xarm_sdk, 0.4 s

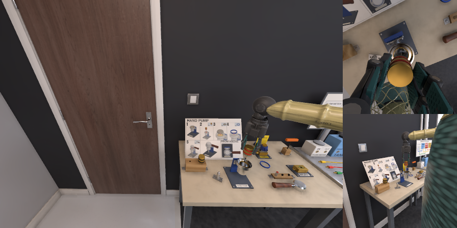R 724 -259 1056, 1 1 -100, -47 -88 -1, 40. Base. Camera 140 19 1482, 88 21 -42, 23 -97 0
arm.set_servo_cartesian([724.1, -259.5, 1056.3, -179.4, -0.1, -28.2])
arm.set_gripper_position(302)
base.move(0.0, 0.0, 0.0)

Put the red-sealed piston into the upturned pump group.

arm.set_servo_cartesian([723.7, -264.4, 1036.7, -180.0, -0.2, -29.8])
arm.set_gripper_position(228)
